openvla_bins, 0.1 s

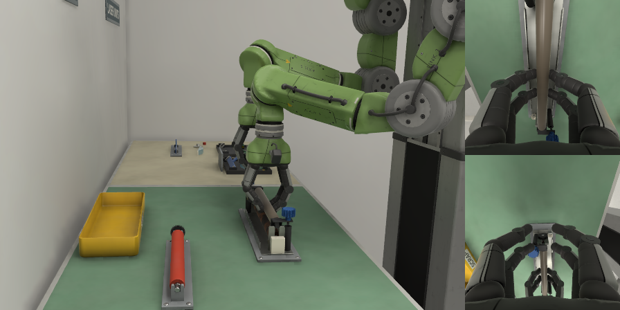R 58 19 1244, -2 98 19, 100 1 10, 30, tips 19 -23 147, 18 23 147, -18 22 147, -18 -22 147. L 74 108 1087, -2 98 19, -100 -1 -10, 12, tips 18 14 145, 18 -14 145, -18 -14 145, -18 15 145. Base. Camera 377, 2 -98 -19

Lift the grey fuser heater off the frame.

128 128 128 128 128 128 62 128 128 128 128 128 128 128 128 128 128 128 128 131 124 120 128 128 128 0 128 128 128 128 128 128 128 128 128 128 128 128 128 128 128
